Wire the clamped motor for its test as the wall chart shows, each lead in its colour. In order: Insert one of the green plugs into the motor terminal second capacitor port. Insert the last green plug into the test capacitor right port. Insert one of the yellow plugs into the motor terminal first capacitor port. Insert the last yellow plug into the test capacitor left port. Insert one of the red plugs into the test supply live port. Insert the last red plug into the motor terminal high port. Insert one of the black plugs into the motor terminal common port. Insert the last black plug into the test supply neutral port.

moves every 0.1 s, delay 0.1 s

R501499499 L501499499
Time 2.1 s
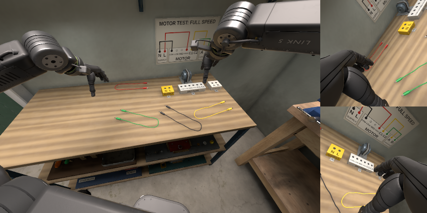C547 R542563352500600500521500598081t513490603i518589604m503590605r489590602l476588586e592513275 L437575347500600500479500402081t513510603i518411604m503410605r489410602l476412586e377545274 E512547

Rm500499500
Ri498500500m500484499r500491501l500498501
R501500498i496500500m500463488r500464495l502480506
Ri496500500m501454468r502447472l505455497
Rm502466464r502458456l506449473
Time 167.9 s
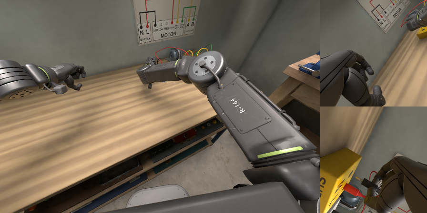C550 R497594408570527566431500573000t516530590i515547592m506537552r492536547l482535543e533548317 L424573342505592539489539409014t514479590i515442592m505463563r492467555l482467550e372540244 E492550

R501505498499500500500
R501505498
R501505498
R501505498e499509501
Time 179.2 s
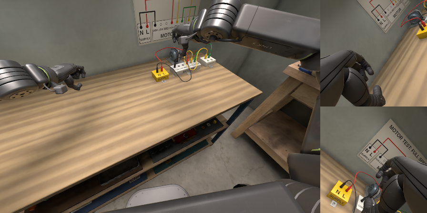C550 R515552367485592536464461585028t513511591i513568591m505537563r492534556l482533550e598532299 L423573342505592539489539409014t514479590i515442592m505463563r492467555l482467550e372540244 E492550

R500500499
hold
hold
hold
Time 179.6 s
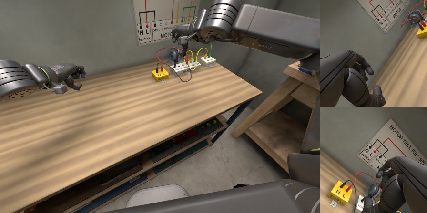C550 R515553367485592536464461585028t513511591i513568591m505537563r492534556l482533550e598532299 L423573342505592539489539409014t514479590i515442592m505463563r492467555l482467550e372540244 E492550

done
